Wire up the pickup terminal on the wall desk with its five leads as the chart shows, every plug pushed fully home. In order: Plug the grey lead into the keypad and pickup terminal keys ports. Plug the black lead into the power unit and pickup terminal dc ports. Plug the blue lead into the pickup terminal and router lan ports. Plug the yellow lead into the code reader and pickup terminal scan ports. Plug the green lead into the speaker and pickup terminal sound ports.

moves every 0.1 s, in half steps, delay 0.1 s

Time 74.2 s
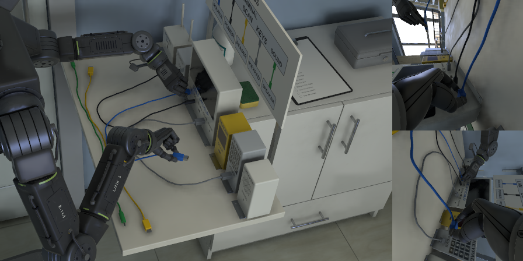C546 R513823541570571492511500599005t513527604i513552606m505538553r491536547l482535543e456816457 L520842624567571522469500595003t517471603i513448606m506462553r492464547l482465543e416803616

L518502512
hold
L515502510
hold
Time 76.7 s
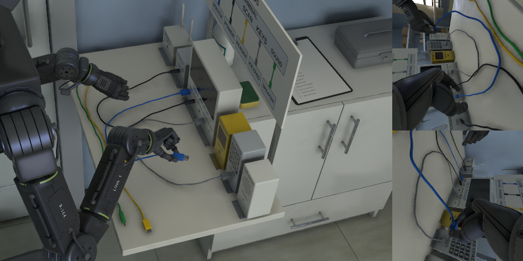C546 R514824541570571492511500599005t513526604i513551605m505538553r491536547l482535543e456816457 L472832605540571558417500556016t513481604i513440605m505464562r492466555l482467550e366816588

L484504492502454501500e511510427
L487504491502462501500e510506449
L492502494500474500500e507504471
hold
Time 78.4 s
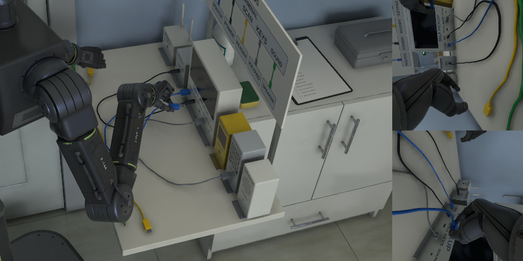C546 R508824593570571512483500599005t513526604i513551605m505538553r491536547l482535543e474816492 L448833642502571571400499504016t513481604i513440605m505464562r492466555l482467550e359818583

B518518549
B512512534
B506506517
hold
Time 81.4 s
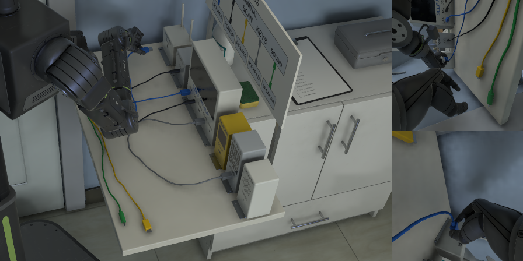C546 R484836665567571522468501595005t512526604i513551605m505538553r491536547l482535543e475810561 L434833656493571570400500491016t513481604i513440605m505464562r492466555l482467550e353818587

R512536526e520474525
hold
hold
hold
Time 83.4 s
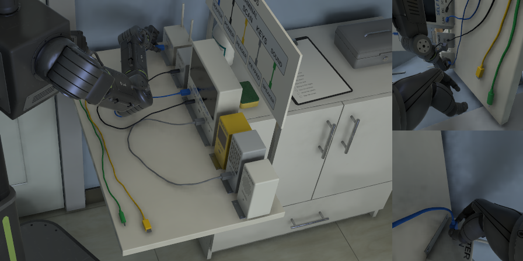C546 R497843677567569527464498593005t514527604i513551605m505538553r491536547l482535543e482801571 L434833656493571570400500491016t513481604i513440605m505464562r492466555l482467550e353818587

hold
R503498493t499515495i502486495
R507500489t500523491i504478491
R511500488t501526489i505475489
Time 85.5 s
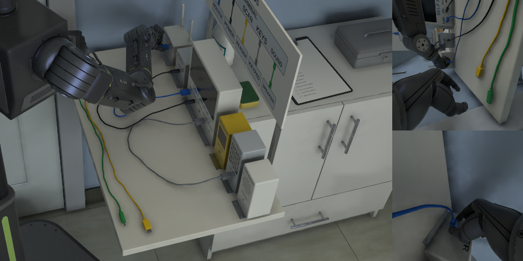C546 R502842677567569526464501593003t517530603i514553606m505538553r491536547l482535543e485799571 L433833656494571570400500491016t513481604i513440605m505464562r492466555l482467550e353818587

Rt500529485i506465480
hold
R525506498
hold
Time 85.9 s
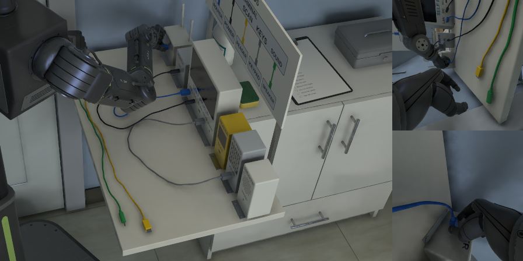C546 R503842677567569526464501593002t518531603i514554606m505538553r491536547l482535543e485798572 L433833656494571570400500491016t513481604i513440605m505464562r492466555l482467550e353818587

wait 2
R517504497t499515494i502480493
R511502498t500499500i500499500
R503500498i500501500
R494494499t500498500i501500500
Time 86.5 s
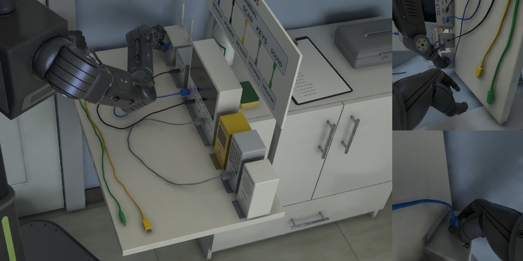C546 R503842677568569525464501593004t518531603i513556606m505538553r491536547l482535543e485798572 L434833656494571570400500491016t513481604i513440605m505464562r492466555l482467550e353818587

R479478492t500498500i501501500
R464456485t500497500i500501499
R456440464t498492501i500505499m500499503r500498502l500499502
R458436441t496492501i499504499m500499506r500497503
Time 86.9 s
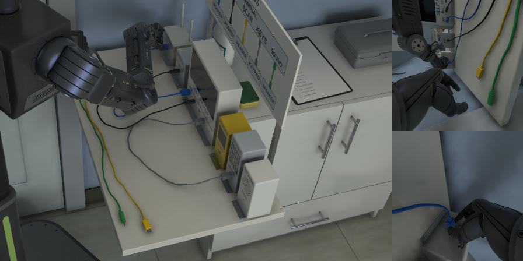C546 R500838676568569525465502593007t518528603i514557606m505538553r491536547l482535543e485799571 L434833656493571570400500491016t513481604i513440605m505464562r492466555l482467550e353818587

R474448410500502500500t496493501i499502499m500498506r500499505l501498505
R490460383501504502500t496496501i499499500m500500505r500500504l500499503
R501472362501506502500m500500504r500500503l500500503e543534385
R504478353501506502500r500499502l500500501
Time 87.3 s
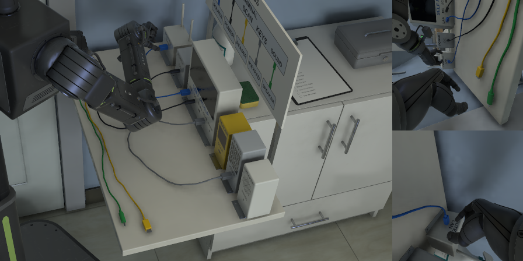C546 R496830663568569525465501594016t514520604i513560605m505536560r491534552l482533547e489804560 L434833656493571570400500491016t513481604i513440605m505464562r492466555l482467550e353818587

R505480350499506503500r500500502l500500501
R507480351498506501500r500500502l500500501
R507480351498508501500
R507480354500508500500r500500501l501500501
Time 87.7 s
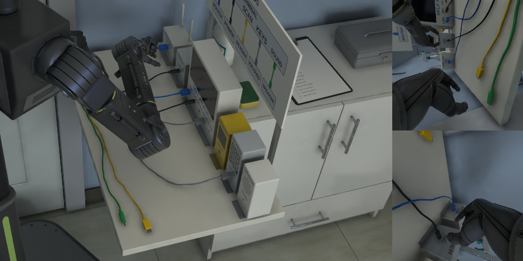C546 R496827639568570523468500595016t513519605i513560606m505536562r492534555l481533549e495808540 L434833656493571570400500491016t513481604i513440605m505464562r492466555l482467550e353818587

R504482365
R503484385500506500500
R500490422498504501500
hold
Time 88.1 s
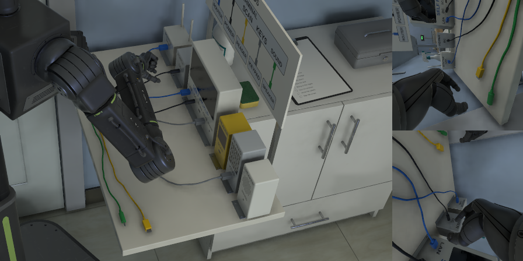C546 R497824619568570521471499596016t513519605i513560606m505536562r492534555l482533549e498807520 L434833656493571570400500491016t513481604i513440605m505464562r492466555l482467550e353818587

R499498484
hold
hold
hold
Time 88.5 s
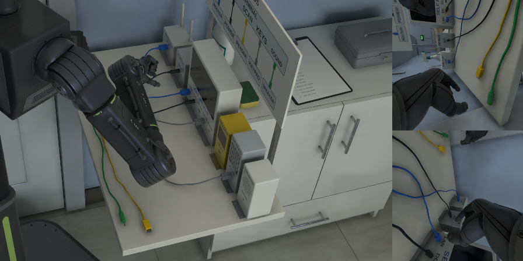C546 R497824615568571520472500596016t513519605i513560606m505536562r492534555l482533549e499806516 L434833656493571570400500491016t513481604i513440605m505464562r492466555l482467550e353818587

B500500499
B497496491
B491490477
B484483460
B478477445
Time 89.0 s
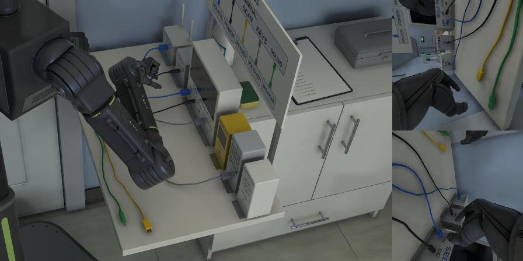C546 R499824612568571518474500597016t513519605i513560606m505536562r492534555l482533549e498806511 L437833654495571570400500494016t513481604i513440605m505464562r492466555l482467550e354818586

B474473434
B472471429
B472471429
B474473433
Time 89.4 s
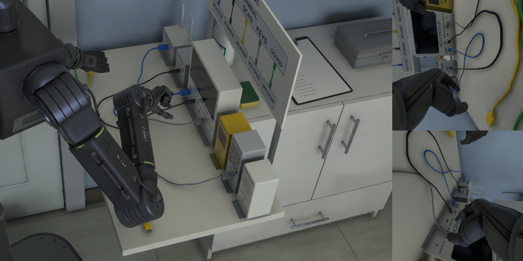C546 R510824578570571506492500600016t513519605i513560606m505536562r492534555l482533549e491806480 L456833630508571570401500511016t513481604i513440605m505464562r492466555l482467550e362818579

B477477441
B482482454
B489488471
B496494488
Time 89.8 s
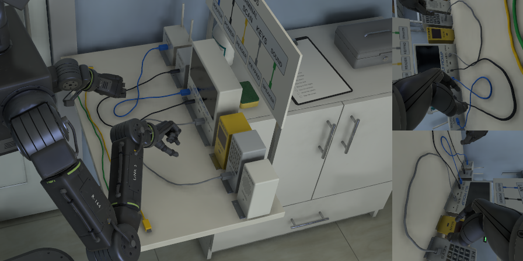C546 R514824545570571494509500600016t513519605i513560606m505536562r492534555l482533549e479806453 L470833606519571568404499528016t513481604i513440605m505464562r492466555l482467550e369818572

hold
hold
hold
hold
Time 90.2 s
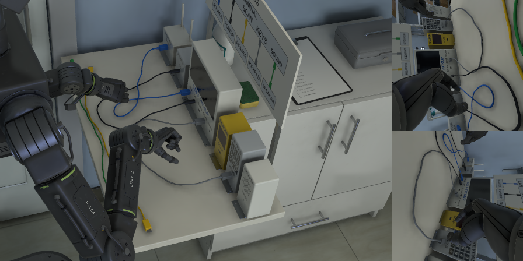C546 R515824542570571492511500599016t513519605i513560606m505536562r492534555l482533549e478806449 L472833604521571567405500530016t513481604i513440605m505464562r492466555l482467550e370818571

R495498494500502500500 L494498498
R488504479500510500500 L489500512500498500500e490496525
R478510462500518500500 L482502529500496500500e481492545
R465516439500530500500 L471502548500494500500e470486553
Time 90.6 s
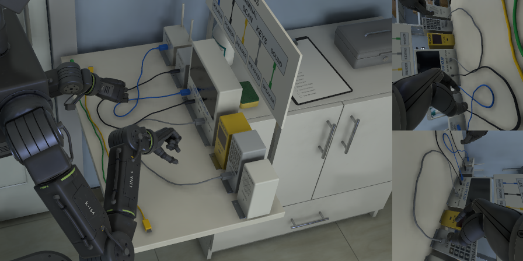C546 R514824541570571492512500599016t513519605i513560606m505536562r492534555l482533549e477806449 L471833604521571568405500530016t513481604i513440605m505464562r492466555l482467550e370818572

R453518421500538500500e424520462 L461502558500492500500e464482548
R448522410500544500500e394528462 L453504567500492500500e460480540
R446524403500546500500e369532467 L452504572500490500500e459478537
R447526402498548499500e353528473 L452504576501490498500e460478536
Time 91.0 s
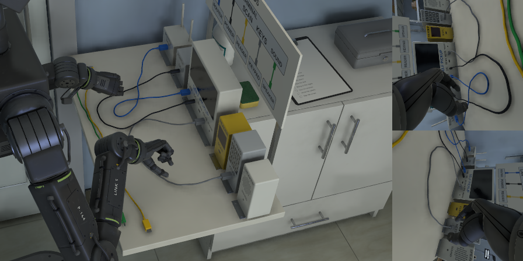C546 R508827530567571480529499596016t513519605i513560606m505536562r492534555l482533549e467809443 L466834612518571568404499526016t513481604i513440605m505464562r492466555l482467550e364816579

R450524404498550499500e347520481 L450504578501490498500e460476536
R457524419497550498500e355518501 L450504578501490498500e460474533
R466522437497550498500e368518525 L450504578500490500500e463474532
R478520458498548499500e383522552 L452506576500490500500
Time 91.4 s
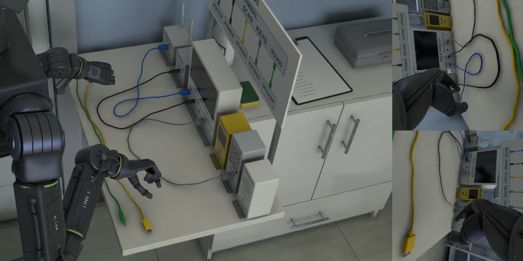C546 R500831515560572464553499585016t513519605i513560606m505536562r492534555l482533549e444812440 L459834624515571569402500521016t513481604i513440605m505464562r492466555l482467550e358812585

R487518474498548499500e395524573 L452504576500490500500
R491518481498548499500e406522585 L453506574502490501500
R492518487498548499500e416516592 L455504571502490501500
R494516491498542499500e425510589 L462504561502492501500
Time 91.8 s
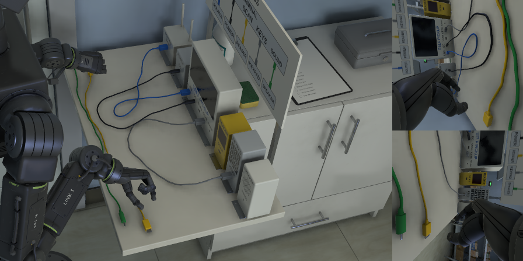C546 R497834508549571449573499569016t513519605i513560606m505536562r492534555l482533549e427816449 L451835637512571570401500516016t513481604i513440605m505464562r492466555l482467550e352807590

R496512492500534500500e434504581 L468502549500492500500
R499508494500522500500e448500564 L480500532
Re462496544 L489500516
R500502497500506500500
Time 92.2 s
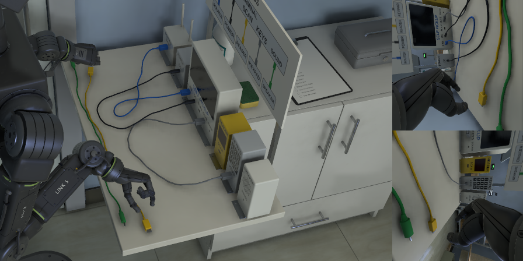C546 R496836507537571440585499552016t513519605i513560606m505536562r492534555l482533549e416817461 L445836646509571570401500512016t513481604i513440605m505464562r492466555l482467550e349804594

hold
hold
hold
hold
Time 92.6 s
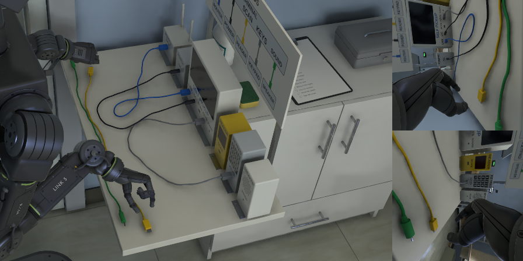C546 R496836507536571439587499550016t513519605i513560606m505536562r492534555l482533549e413816465 L445836647508571570401500512016t513481604i513440605m505464562r492466555l482467550e349804594

hold
hold
L501500498
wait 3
R506522495499508502500e493500517 L501518506500490500500
R511542491499516502500e493500527 L502536511500482500500
R514558490499520502500e497502529 L504554515502476501500
R513562492500518500500e501504523 L506558512502478501500
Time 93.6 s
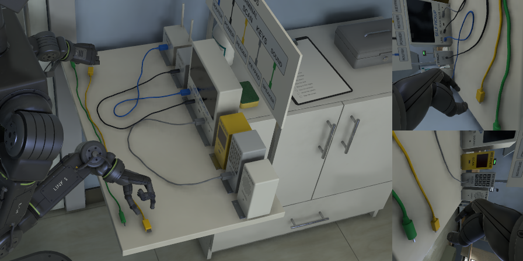C546 R496838507534571438587500549016t513519605i513560606m505536562r492534555l482533549e413816466 L445837647507571570400500509016t513481604i513440605m505464562r492466555l482467550e351806592

R509558494 L505558506502484501500
R503552495500506500500 L502552501
R501536496 L500536500
L498520499
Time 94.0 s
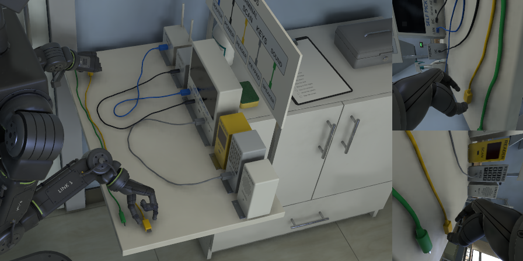C546 R498848505528571435592500540016t513519605i513560606m505536562r492534555l482533549e413817469 L445848650498570571400500498016t513481604i513440605m505464562r492466555l482467550e357812585

hold
hold
hold
R498502499t500503500i500496500 L500500497t500498500i500503500
Rt500505500i500494500 L500502497t500496500i500506500
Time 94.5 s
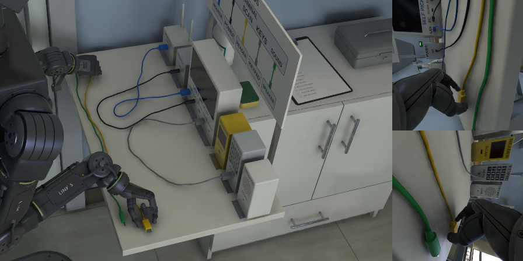C546 R498851505528570435592500540016t513519605i513560606m505536562r492534555l482533549e413817469 L445850650498570571400500497016t513481604i513440605m505464562r492466555l482467550e358812584

Rt500505500i500494500
Rt500505500i500494500 Lt500496501i500506500
Rt500504500i501494500 Lt500497500i501506500
Rt500505500i501494500 Lt500496500i501506500
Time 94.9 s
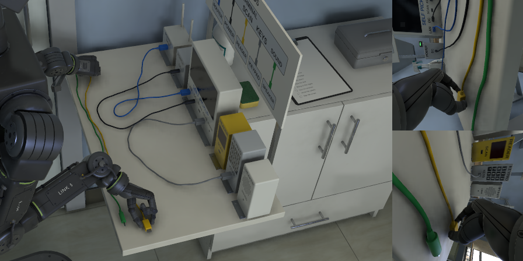C546 R498851505528570435592500540009t512523605i513555606m505536562r492534555l482533549e413817469 L445851649498570571400500497010t513477604i513445606m505464562r492466555l482467550e358812584

Rt500501499i500497499 Lt500495500i501506500
R501502498t501506498i501492497 Lt500496499i500505498
R500490497500494500500t501510497i502488496m500500498r500500498l500500498 L500488500500504500500t501492498i502509497m500500498r500500499l500500499
R500470497500486500500t501507498i501493498m500500497 L498468499500512500500t501489496i502511495m500500497r500500497l501500498
